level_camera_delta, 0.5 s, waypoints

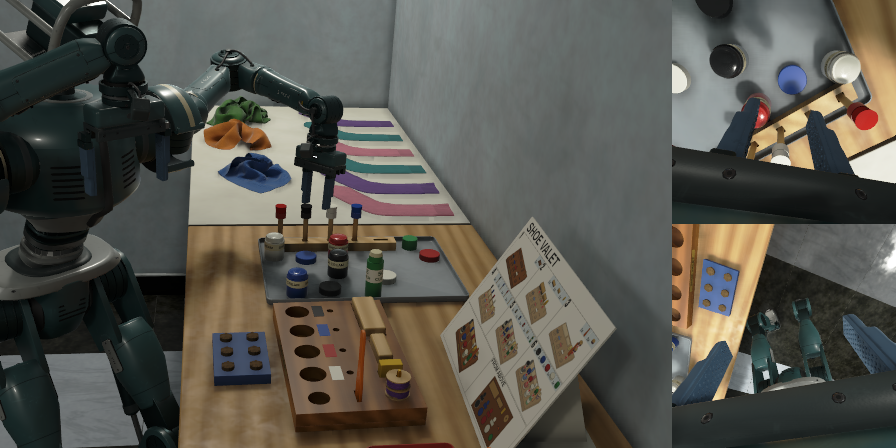R -294 461 1233, 0 100 0, -75 0 -66, 110. L -7 705 1809, -5 100 -8, -80 1 60, 47. Base. Camera 859, 2 39 92, 100 -5 0

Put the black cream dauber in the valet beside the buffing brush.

R500500500 L478512567502501500500 B500500500
